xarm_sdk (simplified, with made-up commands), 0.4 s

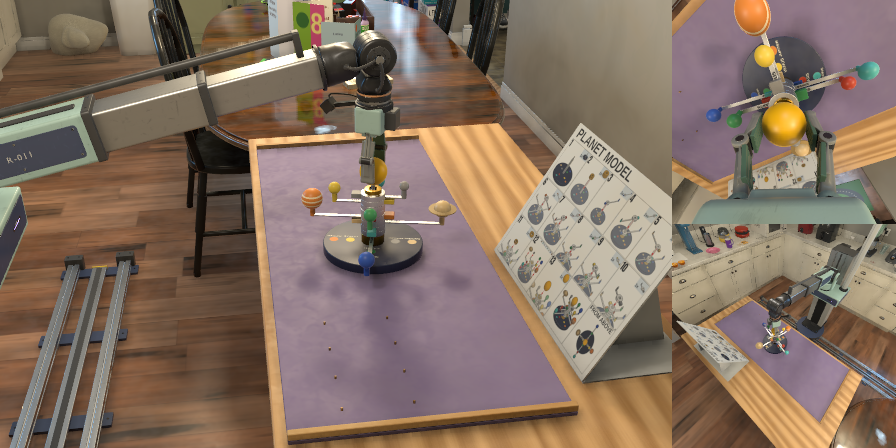R 852 31 182, 0 0 -100, 50 87 -1, 51. Camera 594 -1371 819, 12 88 -47, 99 -14 -2
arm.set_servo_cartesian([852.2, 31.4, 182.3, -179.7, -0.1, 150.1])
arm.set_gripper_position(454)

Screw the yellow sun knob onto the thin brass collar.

arm.set_servo_cartesian([852.1, 31.5, 173.6, -179.7, -0.1, 150.1])
arm.set_gripper_position(367)
